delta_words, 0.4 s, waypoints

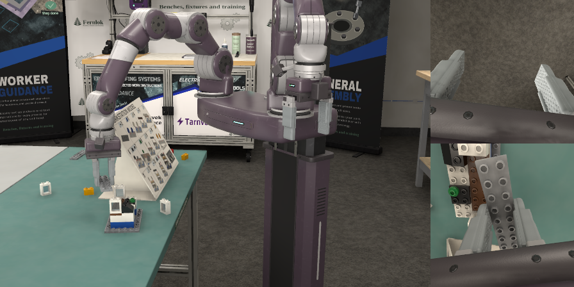R -316 478 1452, -1 100 -1, -95 -1 -30, 31. L 208 271 1182, 0 100 -1, 84 0 55, 94. Base. Camera 1360, 0 25 97, 100 0 0

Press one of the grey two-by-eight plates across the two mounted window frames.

R right 38 down 5 near 9 cw 13 close 10 L right 0 tipaway 0 B500500500
